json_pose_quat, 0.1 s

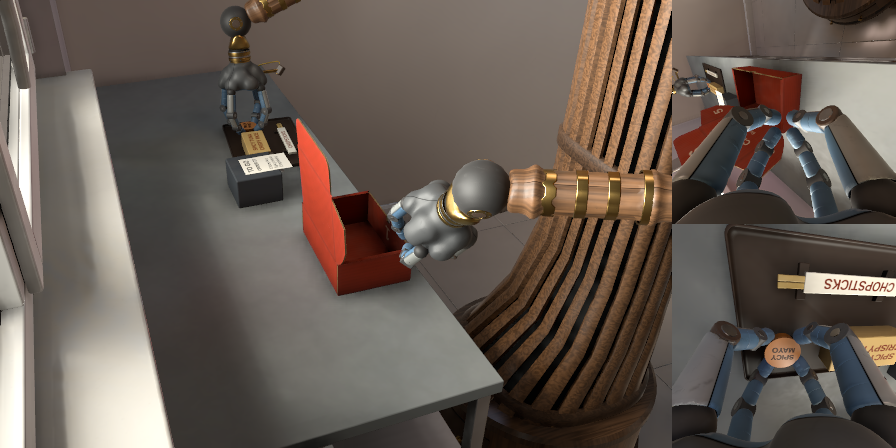R 664 -614 816, 0 19 -98, 71 69 13, 43, tips 0 -32 178, 31 0 178, 0 31 179, -32 0 178. L 550 227 962, 0 -67 -74, -71 53 -47, 18, tips 0 19 179, 19 0 179, 0 -19 179, -19 0 179. Base. Camera 1021 1135 1675, -28 -78 -56, -94 33 0
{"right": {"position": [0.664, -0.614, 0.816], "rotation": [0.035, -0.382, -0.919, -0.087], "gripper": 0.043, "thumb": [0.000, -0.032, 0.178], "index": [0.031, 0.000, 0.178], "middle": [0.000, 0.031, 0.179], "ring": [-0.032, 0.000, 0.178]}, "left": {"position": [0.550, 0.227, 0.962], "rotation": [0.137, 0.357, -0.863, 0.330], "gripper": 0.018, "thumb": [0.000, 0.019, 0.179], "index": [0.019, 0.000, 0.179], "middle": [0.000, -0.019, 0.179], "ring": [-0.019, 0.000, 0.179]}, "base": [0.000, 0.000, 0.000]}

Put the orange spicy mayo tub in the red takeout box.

{"right": {"position": [0.664, -0.614, 0.822], "rotation": [0.035, -0.382, -0.919, -0.088], "gripper": 0.029, "thumb": [0.000, -0.025, 0.176], "index": [0.020, 0.000, 0.174], "middle": [0.000, 0.020, 0.174], "ring": [-0.022, 0.000, 0.174]}}
